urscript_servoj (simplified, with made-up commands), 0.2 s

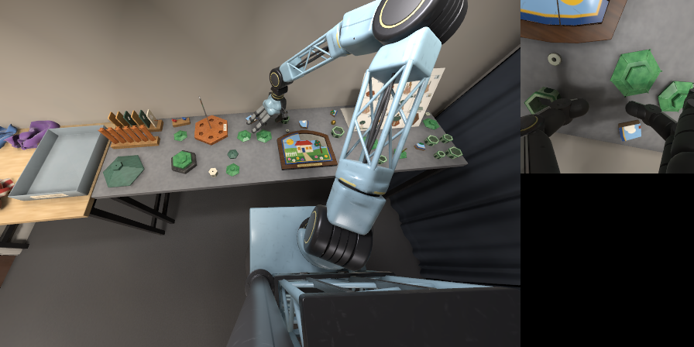R joints 22 45 40 106 -34 39 -78, 706 120 59, 2 12 -99, -41 91 10, 53, tips 0 -39 162, 30 122 160, 0 37 164, -30 124 157. Torso joints 473. Base. Head -2 63. Camera 3 201 804, 45 -1 -89, -3 -100 0
servoj([0.3862, 0.7906, 0.7051, 1.8504, -0.5945, 0.6883, -1.3687])
rq_move(166)
set_thumb([0.000, -0.039, 0.162])
set_index([0.030, 0.122, 0.160])
set_middle([0.000, 0.037, 0.164])
set_ring([-0.030, 0.124, 0.157])
set_torso([0.473])
set_base([0.000, 0.000, 0.0000])
set_head([-0.0299, 1.0990])

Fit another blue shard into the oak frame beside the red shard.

servoj([0.3080, 0.8714, 0.7257, 1.7239, -0.6014, 0.7118, -1.4010])
set_index([0.030, 0.126, 0.156])
set_middle([0.000, 0.038, 0.164])
set_ring([-0.030, 0.123, 0.158])
set_base([0.000, 0.000, 0.0001])
set_head([-0.0280, 1.0992])
